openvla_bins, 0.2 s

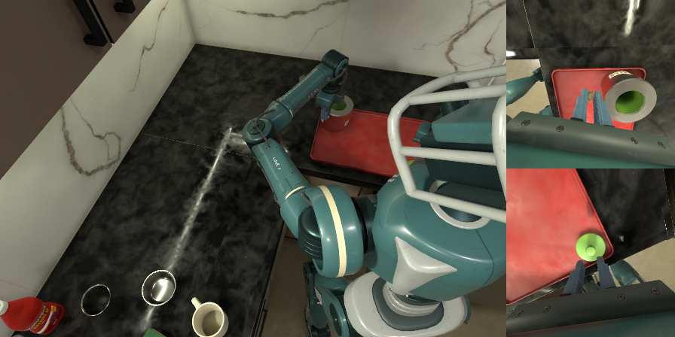R 535 -35 973, 7 53 84, 84 43 -34, 24. L 246 -184 1049, 8 54 84, 52 -74 43, 12. Base. Camera 927, -7 -54 -84

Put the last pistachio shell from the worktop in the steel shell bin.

128 128 128 128 128 128 55 153 98 141 128 128 128 24 128 128 128
